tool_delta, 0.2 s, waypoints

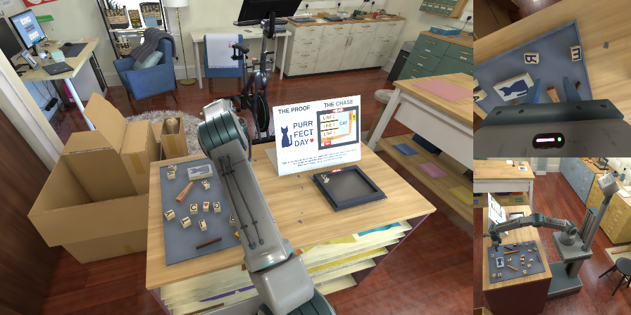R -50 638 731, 0 100 -2, 100 0 0, 44. Base. Camera 720, 0 67 75, 100 0 0

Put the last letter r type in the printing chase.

R534464506500501510500 B500500500
